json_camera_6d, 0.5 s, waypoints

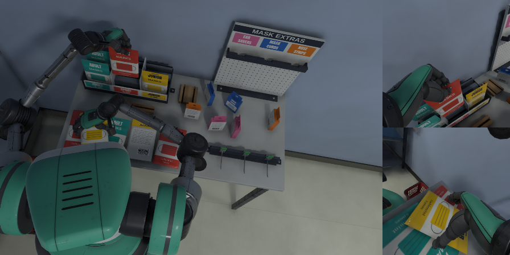R -404 20 1268, -13 44 89, -98 9 -18, 96, tips 15 -17 120, 21 111 121, 5 111 122, -13 113 118, -28 109 99. L -239 -284 1136, 28 36 89, -28 92 -29, 0, tips 16 -41 124, 21 -54 125, 4 -51 125, -13 -48 121, -27 -50 109. Base. Camera 2043, 13 -40 -91
{"right": {"position": [-0.404, 0.020, 1.268], "rotation": [0.158, 0.894, -0.419, -0.979, 0.086, -0.184], "gripper": 0.096, "thumb": [0.015, -0.017, 0.120], "index": [0.021, 0.111, 0.121], "middle": [0.005, 0.111, 0.122], "ring": [-0.013, 0.113, 0.118], "little": [-0.028, 0.109, 0.099]}, "left": {"position": [-0.239, -0.284, 1.136], "rotation": [0.917, 0.167, -0.363, -0.280, 0.916, -0.286], "gripper": 0.000, "thumb": [0.016, -0.041, 0.124], "index": [0.021, -0.054, 0.125], "middle": [0.004, -0.051, 0.125], "ring": [-0.013, -0.048, 0.121], "little": [-0.027, -0.050, 0.109]}, "base": [0.000, 0.000, 0.000]}

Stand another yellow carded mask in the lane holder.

{"right": {"position": [-0.406, 0.025, 1.280], "rotation": [0.157, 0.895, -0.417, -0.979, 0.086, -0.184], "gripper": 0.093, "thumb": [0.015, -0.014, 0.123], "index": [0.021, 0.108, 0.123], "middle": [0.004, 0.099, 0.125], "ring": [-0.013, 0.109, 0.121], "little": [-0.027, 0.096, 0.107]}, "left": {"position": [-0.248, -0.258, 1.199], "rotation": [0.913, 0.141, -0.382, -0.256, 0.928, -0.270], "gripper": 0.000, "thumb": [0.016, -0.059, 0.116], "index": [0.020, -0.043, 0.120], "middle": [0.004, -0.046, 0.122], "ring": [-0.012, -0.047, 0.120], "little": [-0.027, -0.051, 0.109]}, "base": [0.000, 0.001, 0.000]}
